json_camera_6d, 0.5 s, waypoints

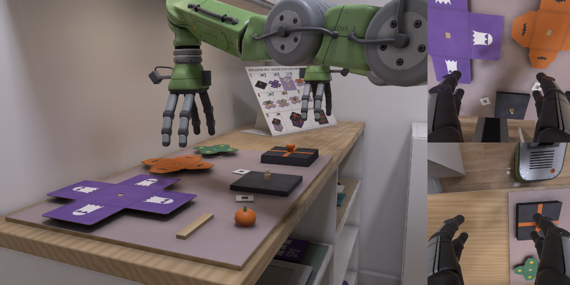R 303 -84 1170, 3 98 18, -47 17 -86, 121, tips 18 -68 147, 18 68 147, -18 68 147, -18 -68 147. L -50 -17 855, 2 98 18, 38 -18 91, 126, tips 18 74 147, 18 -74 147, -18 -74 147, -18 74 147. Base. Camera 1124, -2 -98 -18
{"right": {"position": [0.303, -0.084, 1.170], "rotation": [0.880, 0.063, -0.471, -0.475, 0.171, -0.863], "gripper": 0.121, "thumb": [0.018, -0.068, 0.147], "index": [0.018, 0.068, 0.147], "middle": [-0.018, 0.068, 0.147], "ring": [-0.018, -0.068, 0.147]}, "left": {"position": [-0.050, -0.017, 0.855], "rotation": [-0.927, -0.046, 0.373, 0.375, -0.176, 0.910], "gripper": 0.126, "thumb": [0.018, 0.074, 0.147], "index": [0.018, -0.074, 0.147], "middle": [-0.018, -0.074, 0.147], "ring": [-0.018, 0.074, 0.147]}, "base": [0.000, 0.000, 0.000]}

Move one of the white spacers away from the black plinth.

{"right": {"position": [0.211, -0.048, 1.091], "rotation": [0.664, 0.124, -0.737, -0.747, 0.135, -0.651], "gripper": 0.087, "thumb": [0.018, -0.054, 0.147], "index": [0.018, 0.047, 0.147], "middle": [-0.018, 0.047, 0.147], "ring": [-0.018, -0.047, 0.147]}, "left": {"position": [0.003, 0.010, 0.803], "rotation": [-0.970, 0.064, -0.234, -0.242, -0.174, 0.955], "gripper": 0.126, "thumb": [0.018, 0.074, 0.147], "index": [0.018, -0.074, 0.147], "middle": [-0.018, -0.074, 0.147], "ring": [-0.018, 0.074, 0.147]}, "base": [0.000, 0.000, 0.000]}
